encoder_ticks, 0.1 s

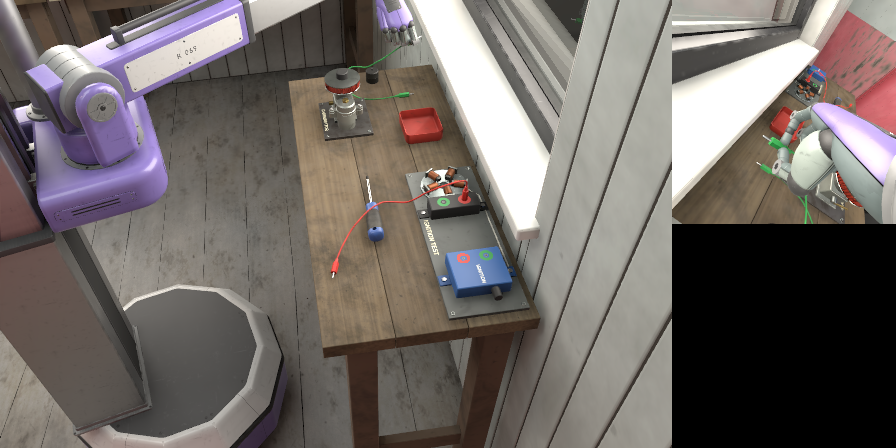R joints -21 91 263 -36 -97 120, 790 152 141, 22 1 -98, -14 -99 -4, 0, tips 17 38 105, 22 55 103, 7 32 70, -8 28 64, -17 31 57. Torso joints 630. Camera 175 -1084 950, 21 66 -72, 93 -36 -6
1814,3081,263,1640,940,3417,0,17,38,105,22,55,103,7,32,70,-8,28,64,-17,31,57,630

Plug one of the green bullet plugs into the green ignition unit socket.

1833,3137,246,1623,915,3356,0,21,52,94,22,46,97,7,32,70,-9,29,62,-16,31,58,630
